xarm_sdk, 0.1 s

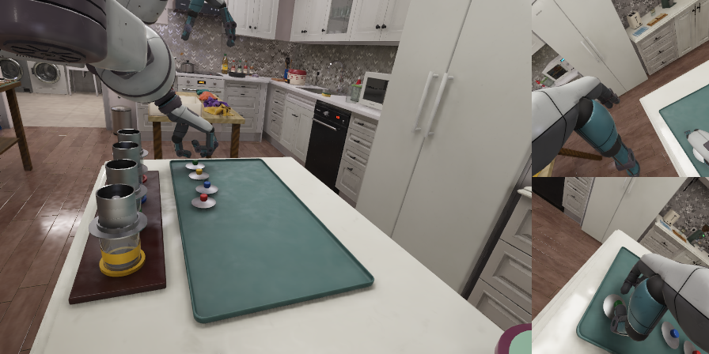R 758 44 39, 1 0 -100, 100 -4 1, 13, tips 24 35 133, 26 82 135, 9 54 93. L 819 189 384, 0 0 -100, -100 0 0, 119, tips 22 14 152, 30 -130 154, 6 -130 154. Camera 607 -798 353, 39 83 -39, 92 -38 11
right.set_servo_cartesian([757.8, 44.4, 38.5, 179.7, -0.1, 87.9])
right.set_gripper_position(93)
right.move_thumb(23.9, 34.6, 133.3)
right.move_index(25.8, 81.9, 135.4)
right.move_middle(8.9, 54.0, 92.8)
left.set_servo_cartesian([818.5, 189.2, 383.6, -179.9, 0.0, -90.1])
left.set_gripper_position(850)
left.move_thumb(21.5, 13.6, 151.9)
left.move_index(29.9, -129.6, 153.6)
left.move_middle(5.8, -130.1, 154.5)

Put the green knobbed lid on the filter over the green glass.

right.set_servo_cartesian([756.8, 44.4, 26.5, 179.7, -0.1, 87.9])
right.set_gripper_position(96)
right.move_thumb(23.9, 33.7, 133.4)
right.move_index(25.2, 81.7, 135.4)
right.move_middle(8.9, 54.0, 92.2)
left.set_servo_cartesian([818.4, 189.1, 383.6, -179.9, 0.1, -90.1])
